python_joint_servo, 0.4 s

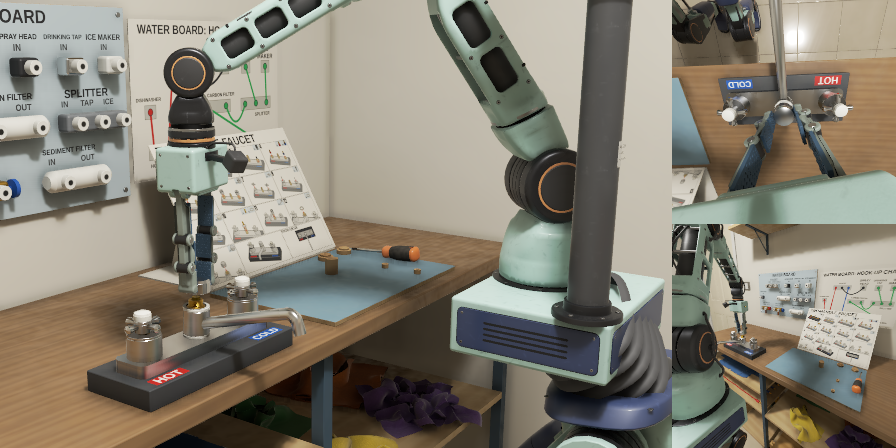R joints -41 27 0 94 0 59 -152, 413 336 141, -1 0 -100, -22 97 0, 34. Torso joints 271. Base. Camera -403 1182 467, 55 -81 -21, -82 -57 1
arm.servo_j([-0.722, 0.470, -0.003, 1.641, 0.004, 1.036, -2.649])
arm.gripper.move(0.034)
torso.move(0.271)
base.move(0.000, 0.000, 0.000)

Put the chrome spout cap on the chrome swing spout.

arm.servo_j([-0.720, 0.479, -0.002, 1.635, 0.003, 1.031, -2.650])
arm.gripper.move(0.000)
